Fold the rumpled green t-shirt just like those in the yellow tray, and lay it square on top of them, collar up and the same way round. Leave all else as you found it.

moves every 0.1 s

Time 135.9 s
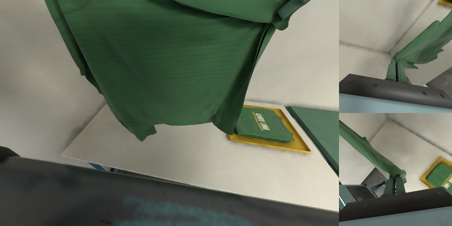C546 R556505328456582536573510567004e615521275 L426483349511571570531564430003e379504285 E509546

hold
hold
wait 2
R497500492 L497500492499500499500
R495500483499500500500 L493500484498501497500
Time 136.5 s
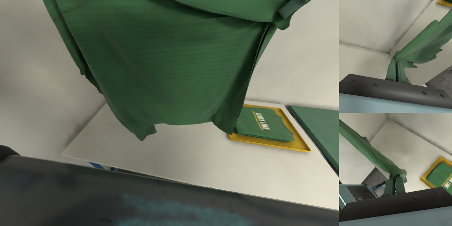C546 R555506326456582536573510567004e615521275 L425483346512571569532563429003e378504284 E509546

R493500478 L491500479497501497500
R492500477498500500500 L491501478496501497500
R492500478 L492501478496502496500
R492500477497501500500 L492501477495502496500
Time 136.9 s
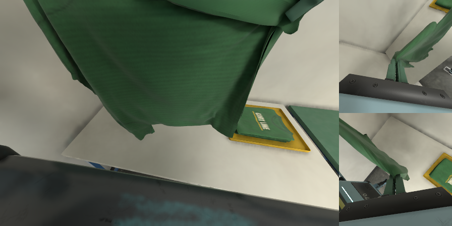C546 R551506316456583534574512567004e617521273 L421484337518574565533557425003e375507281 E509546

R491501476497501499500 L491501476495502496500
R491501476498500499500e503494494 L490502476495502496500
R492501476497500500500e506491489 L490502476495502496500
R492501476497500500500e506489487 L491502477494502495500e491502487
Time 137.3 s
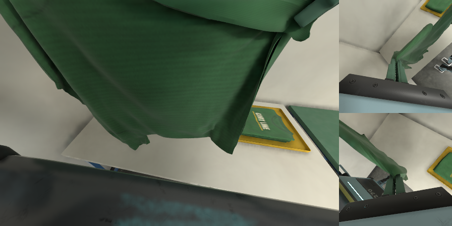C546 R547506305457585531575514565004e618518270 L417484326524577559534550420003e371509278 E509546

R493501478497501500500e504492491 L492502478493503495500e490501484
R493501480497501500500e501495495 L492502480494503495500e492501483
R493503482496500500500e500497498 L493504482494502495500e492503486
R494502483497500499500 L494503484493503494500e493503488
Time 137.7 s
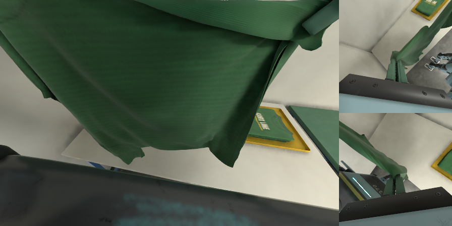C546 R544507297458586527575517564004e619516268 L414486318533580550534539415003e367509271 E509546

R496503487497501499500 L496504487493503494500e494503490
R497503490496501500500 L497504489493503494500e495504493
R498504493496501500500 L498505492494503494500
R499508497 L499509496494502495500
